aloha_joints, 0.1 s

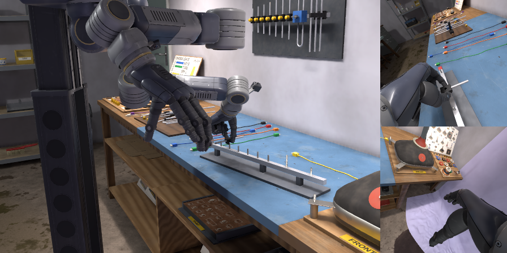R joints 5 88 86 124 -55 -104 -103, 291 -460 264, 0 0 -100, 94 -34 0, 96, tips 15 -12 123, 21 106 124, 4 106 125, -13 107 122, -28 104 102. L joints 103 -56 -91 79 -98 -97 132, 393 145 91, 19 24 -95, 66 -75 -6, 6, tips 15 -32 124, 16 -61 125, 7 -44 66, -10 -41 60, -22 -41 53. Torso joints 582. Base. Camera 379 -1115 452, -9 97 -24, 100 8 -4
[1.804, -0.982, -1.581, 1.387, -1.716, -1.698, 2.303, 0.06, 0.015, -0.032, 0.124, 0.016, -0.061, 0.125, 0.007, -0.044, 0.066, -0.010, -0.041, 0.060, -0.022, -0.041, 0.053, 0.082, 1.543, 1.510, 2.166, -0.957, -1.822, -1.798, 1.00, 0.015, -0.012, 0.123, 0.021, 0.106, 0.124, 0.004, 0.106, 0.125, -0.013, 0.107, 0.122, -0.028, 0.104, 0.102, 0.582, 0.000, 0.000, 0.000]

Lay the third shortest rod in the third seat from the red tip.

[1.806, -0.969, -1.581, 1.380, -1.698, -1.696, 2.301, 0.00, 0.015, -0.037, 0.123, 0.017, -0.056, 0.124, 0.007, -0.044, 0.066, -0.010, -0.041, 0.060, -0.021, -0.041, 0.053, 0.083, 1.543, 1.510, 2.166, -0.956, -1.823, -1.799, 1.00, 0.015, -0.012, 0.123, 0.021, 0.106, 0.124, 0.004, 0.106, 0.125, -0.013, 0.107, 0.122, -0.028, 0.104, 0.102, 0.582, 0.000, 0.000, 0.000]
